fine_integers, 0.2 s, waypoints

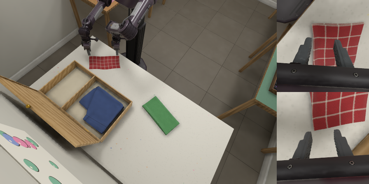R 414 -124 81, 11 9 -99, 75 65 14, 40. L 254 61 81, 11 10 -99, 75 64 15, 40. Base. Camera 937 681 1208, -39 -19 -90, -59 80 9
41365,-12442,8143,12827,27974,1965,4021,25401,6071,8106,12893,27907,2062,4044,0,0,0

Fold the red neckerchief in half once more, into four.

41334,-12453,8115,12818,27965,1975,4020,25390,6027,8177,12899,27891,2049,4044,-6,-5,0
